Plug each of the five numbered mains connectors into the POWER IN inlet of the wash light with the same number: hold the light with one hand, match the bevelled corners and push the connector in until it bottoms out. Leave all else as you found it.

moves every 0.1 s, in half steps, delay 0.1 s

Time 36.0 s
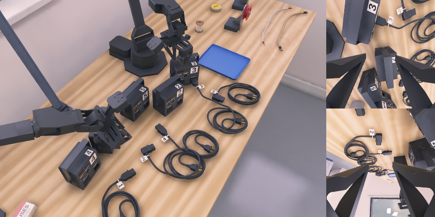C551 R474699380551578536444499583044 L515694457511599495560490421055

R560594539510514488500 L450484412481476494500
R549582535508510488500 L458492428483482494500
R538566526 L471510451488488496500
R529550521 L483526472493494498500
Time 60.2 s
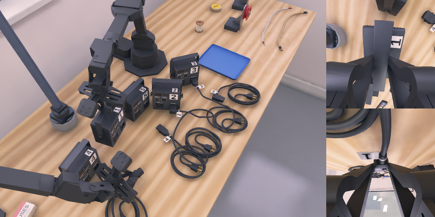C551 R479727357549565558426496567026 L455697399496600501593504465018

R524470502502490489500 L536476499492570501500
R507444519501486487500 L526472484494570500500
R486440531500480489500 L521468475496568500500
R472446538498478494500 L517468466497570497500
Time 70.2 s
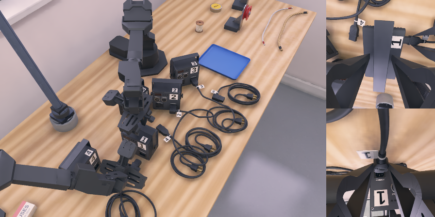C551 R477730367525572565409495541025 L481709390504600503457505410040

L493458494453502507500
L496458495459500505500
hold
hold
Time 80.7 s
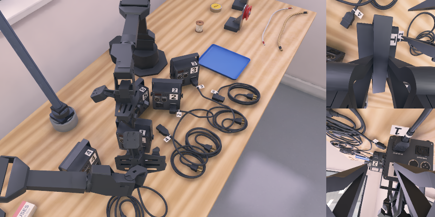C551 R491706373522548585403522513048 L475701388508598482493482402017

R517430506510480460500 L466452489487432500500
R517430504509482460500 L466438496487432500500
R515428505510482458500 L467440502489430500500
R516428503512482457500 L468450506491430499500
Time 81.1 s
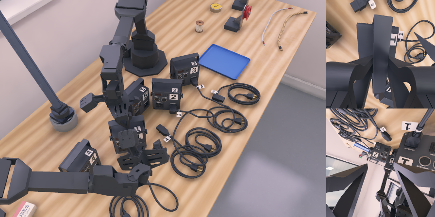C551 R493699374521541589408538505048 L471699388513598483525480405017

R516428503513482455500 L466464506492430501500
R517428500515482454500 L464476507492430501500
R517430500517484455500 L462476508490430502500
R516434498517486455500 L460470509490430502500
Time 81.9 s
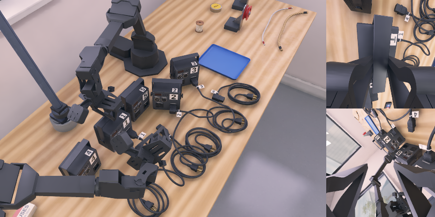C551 R497684374518520596434575497048 L458696392522598496586479454017

R507446497511494468500 L477534513498466501500
R504454499510494475500 L486536509
R501462497506498483500 L494524507
hold
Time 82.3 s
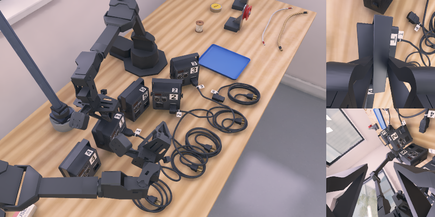C551 R498679375517512598446584499048 L455703394522598501593480469017

R501474497
L500488500494496500500
hold
hold
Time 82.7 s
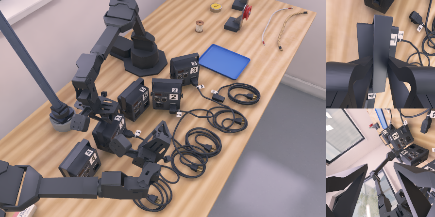C551 R498679375517512598448585499048 L455705395522598501593479470017

hold
hold
hold
hold
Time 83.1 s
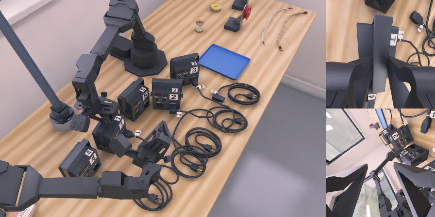C551 R498679375517512598448585499048 L454705395522598501593479470017

hold
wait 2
L506502498496496500500
L509524496497496499500
L509526496
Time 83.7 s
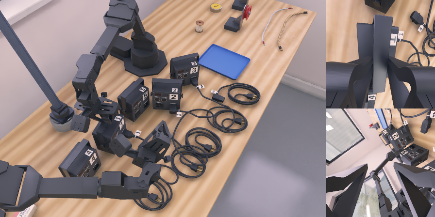C551 R498679375517512598448585499048 L454706395522598501593479470017

hold
hold
hold
L509508496497496499531
hold
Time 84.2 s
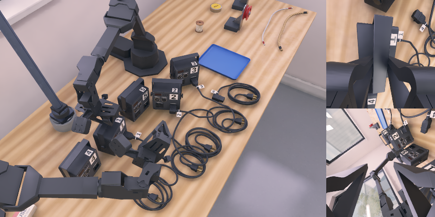C551 R498679375517512598448585499048 L455708395522598501593479470017

L505508496
hold
hold
hold
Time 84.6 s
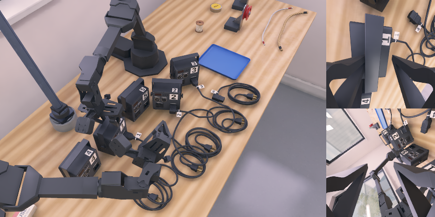C551 R498679374517512598448585499048 L458707394524597500593477472046

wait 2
R493446494503500490500 L483470500495502504497
R488420490503500486500 L486430497489502504500
R486410486 L483396500
R485402482 L491376504489498504500
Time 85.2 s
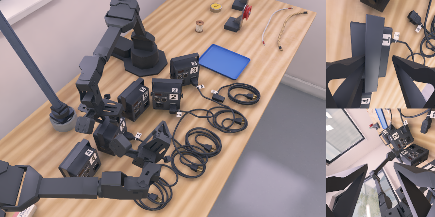C551 R498679374517512598448585499048 L457707394523597500593478472044

R483396478 L520392514491482505500
R482398475501498485500 L556424524494464507500
R480402475 L592466527493446511500
R481406477 L612502530492436512500
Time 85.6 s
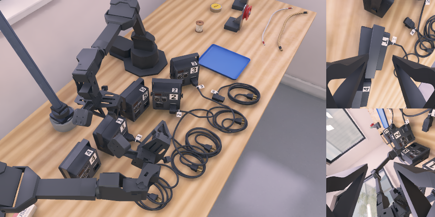C551 R498675372517511598448585499048 L457698395523597502594478475044

R481408479501500485500 L617524533489430515500
R481408479 L614530536482426515500
R480410480 L610534542480422516500
R480410480 L605534546480422514500
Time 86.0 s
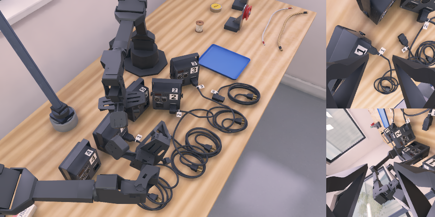C551 R497672369516512598448585499048 L475705400515598509598484513044

R480412482 L597526547479424512500
R479416484 L589516543476430511500
R480418486 L575516534475440507500
R481418488 L559526525477452507500
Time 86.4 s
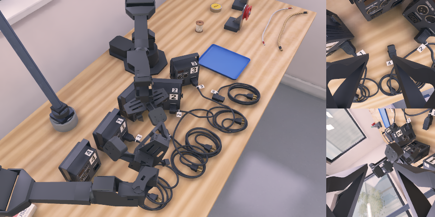C551 R497669367517511598448585499048 L488713406506600507587491548044

L539542517484468504500
R482424492 L522550513493482503500
L511536507
hold
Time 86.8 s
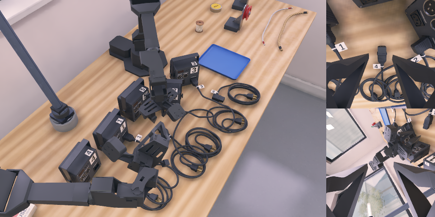C551 R496667365517511598448585499048 L497722411502600501572498569044

L503512501
hold
L502504499
L502516499501492502500
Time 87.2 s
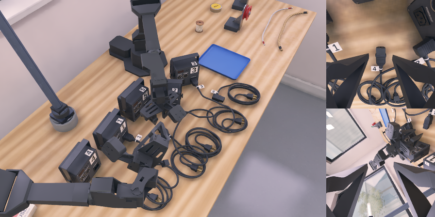C551 R496667365517511598448586499048 L498725411502600500572499570044

L504532499501488504500
L504546500503488503500
L504552500501490502500
L503548501
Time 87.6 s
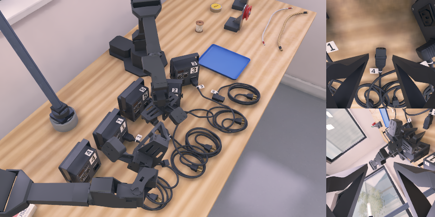C551 R496667365517511598448586499048 L498729411501600501569499572044

L500538500
L500524500
L500512500500498500500
hold
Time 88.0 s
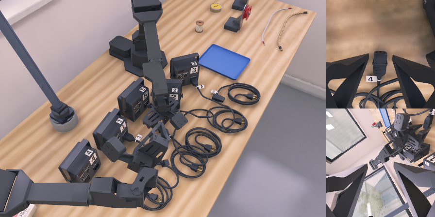C551 R496667365517511598448586499048 L498735411500600501567499574044

hold
L500498500500498500460
L500498500500498500460
L502498499500500500460
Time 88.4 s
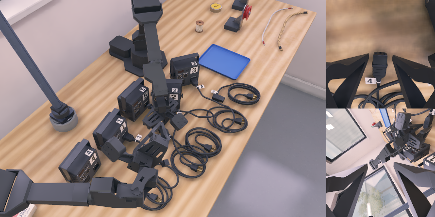C551 R496667365517511598448586499048 L498736411500600502567499574044

L502498499498500501465
hold
hold
hold
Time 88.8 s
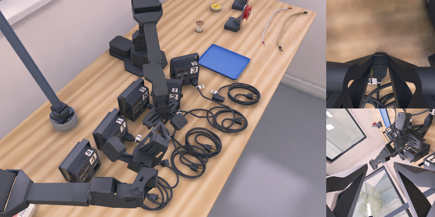C551 R496667365517511598448586499048 L498736411500600502567499574022

hold
R492460501501500491507 L499482498505498509500
R498486505502498495500 L500466494509496518500
R499504509504496499500 L504444482507492536500
R500520513504496500500 L512428463498486550500
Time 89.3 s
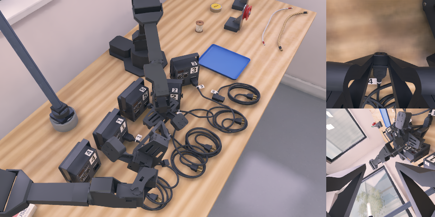C551 R496667365517511598449586499055 L498735412497600504567499575022

R501528515 L527424441477480558500
R499524515504496499500 L542428424458476559500
R499524515504496500500 L547434420447472558500
R501522515504496500500 L544436424445470559500
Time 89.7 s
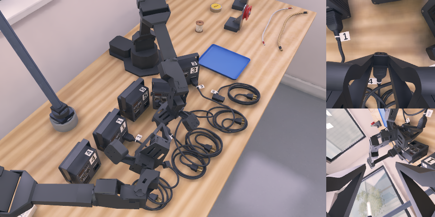C551 R497671366515511598448586499055 L499727407473596501560516578022

R504518516504496499500 L527436434449474564500
R504512516 L509432445454480571500
R504506516504498494500 L487430460456488576500
R502502516504498494500 L476426471457494578500
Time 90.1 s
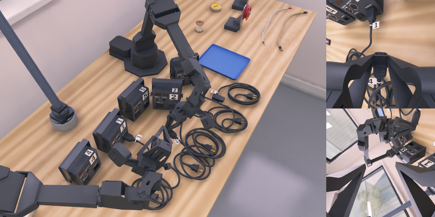C551 R497677368513510599447585499055 L504719397442576470534556575022

R501506515505498496500 L471422475454498577500
R499514513506496498500 L469418480451500574500
R500520511 L471418479446500572500
R499522509 L475416479442498567500
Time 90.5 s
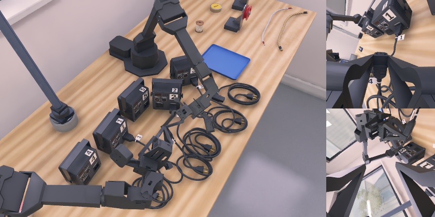C551 R498680370512509599448585499055 L500710393421544457508577563022

R500520511504498499500 L480420482440494563500
R502518512 L486424486441490559500
R503508514506500498500 L488430490443488552500
R504496518505500496500 L488438492449488545500
